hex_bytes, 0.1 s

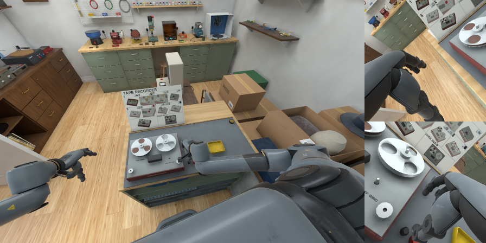R 28 660 342, 0 100 0, -29 0 96, 42, tips 17 6 120, 27 86 122, 6 44 75, -13 40 66. L -444 565 221, 0 100 0, 14 0 -99, 96, tips 17 13 122, 29 -106 123, 6 -107 125, -18 -107 121. Base. Head -19 49. Camera 753, 0 75 66, 100 0 0

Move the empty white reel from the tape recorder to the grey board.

8918927B4800800800B2680181D7FC8047F2809800800800800800800800800800800800800000800800800800800800800800800800800800800800800800800
